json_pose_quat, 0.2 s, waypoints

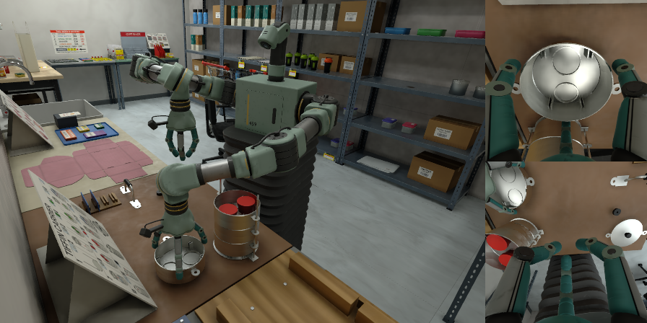R 452 -84 1110, 0 0 -100, -76 -65 0, 24, tips 0 -17 146, 22 13 147, -14 9 147. L 620 64 904, 0 0 -100, 28 -96 0, 142, tips 0 82 146, 71 -41 147, -71 -41 146. Base. Camera 1037 555 1499, -74 -51 -43, -58 81 4
{"right": {"position": [0.452, -0.084, 1.110], "rotation": [0.000, -0.910, 0.415, 0.001], "gripper": 0.024, "thumb": [0.000, -0.017, 0.146], "index": [0.022, 0.013, 0.147], "middle": [-0.014, 0.009, 0.147]}, "left": {"position": [0.620, 0.064, 0.904], "rotation": [0.001, 0.990, 0.139, -0.001], "gripper": 0.142, "thumb": [0.000, 0.082, 0.146], "index": [0.071, -0.041, 0.147], "middle": [-0.071, -0.041, 0.146]}, "base": [0.000, 0.000, 0.000]}

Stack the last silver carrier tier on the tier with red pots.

{"right": {"rotation": [0.002, -0.909, 0.416, 0.000], "gripper": 0.013, "thumb": [0.000, -0.013, 0.145], "index": [0.012, 0.007, 0.144], "middle": [-0.009, 0.005, 0.144]}, "left": {"position": [0.620, 0.063, 0.905], "rotation": [0.000, 0.991, 0.136, -0.001], "gripper": 0.121, "thumb": [0.000, 0.069, 0.146], "index": [0.060, -0.035, 0.147], "middle": [-0.059, -0.034, 0.147]}, "base": [0.000, 0.000, -0.001]}
